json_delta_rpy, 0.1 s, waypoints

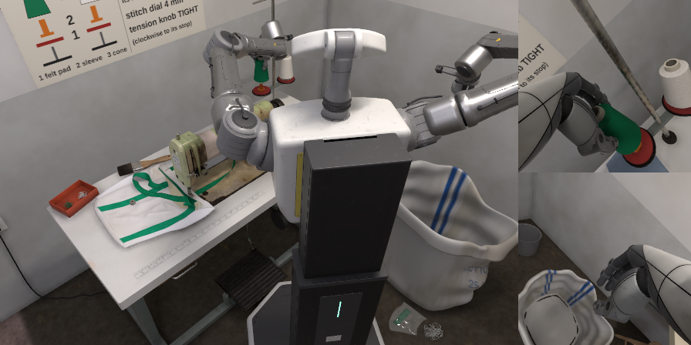R 400 -537 1031, 0 0 -100, 78 -62 0, 25, tips 15 30 134, 26 71 135, 7 72 135, -11 43 71. L 883 97 1009, 13 6 -99, -92 -37 -15, 49, tips 13 -16 134, 27 -81 135, 7 -82 135, -11 -46 60. Base. Camera -714 240 1776, 75 -5 -66, -10 -99 -4

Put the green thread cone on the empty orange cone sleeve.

{"right": {"position": {"x": -0.1, "y": -0.3, "z": -0.1}, "rotation": {"roll": -0.2, "pitch": 0.1, "yaw": -0.1}, "thumb": {"thumb_x": 0.0, "thumb_y": -0.8, "thumb_z": 0.0}, "middle": {"middle_x": 0.0, "middle_y": 0.3, "middle_z": 0.0}, "ring": {"ring_x": 0.0, "ring_y": 0.0, "ring_z": 0.1}}, "left": {"position": {"x": -0.3, "y": 3.1, "z": 0.0}, "grip": 0.33, "thumb": {"thumb_x": -1.0, "thumb_y": -15.0, "thumb_z": -2.0}, "index": {"index_x": -1.2, "index_y": 7.6, "index_z": -1.8}, "middle": {"middle_x": -0.3, "middle_y": 7.9, "middle_z": -1.9}, "ring": {"ring_x": 0.1, "ring_y": 1.1, "ring_z": 1.1}}, "base": {"forward": 0.2, "left": 0.1, "turn_left": 0.0}}
